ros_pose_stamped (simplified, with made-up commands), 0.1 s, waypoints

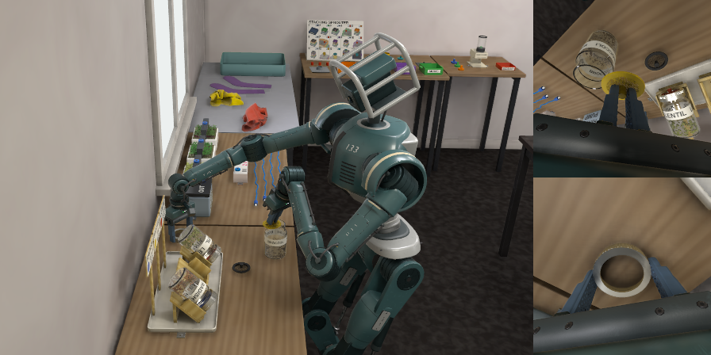R 600 -313 15, 0 0 -100, 83 56 0, 73. L 328 -61 182, 18 -36 -92, 89 45 0, 12. Base. Camera 848 1614 1193, -26 -86 -44, -96 27 2
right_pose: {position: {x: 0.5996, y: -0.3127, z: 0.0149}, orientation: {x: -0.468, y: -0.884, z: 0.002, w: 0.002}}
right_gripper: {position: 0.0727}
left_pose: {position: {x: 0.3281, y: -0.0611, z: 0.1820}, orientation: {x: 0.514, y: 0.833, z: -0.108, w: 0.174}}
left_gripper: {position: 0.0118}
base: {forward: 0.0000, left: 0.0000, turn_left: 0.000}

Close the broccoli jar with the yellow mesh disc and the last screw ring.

right_pose: {position: {x: 0.5998, y: -0.3133, z: 0.0145}, orientation: {x: -0.465, y: -0.885, z: 0.002, w: 0.001}}
right_gripper: {position: 0.0618}
left_pose: {position: {x: 0.3022, y: -0.1029, z: 0.1950}, orientation: {x: 0.577, y: 0.788, z: -0.130, w: 0.174}}
left_gripper: {position: 0.0101}
base: {forward: -0.0003, left: 0.0002, turn_left: 0.000}
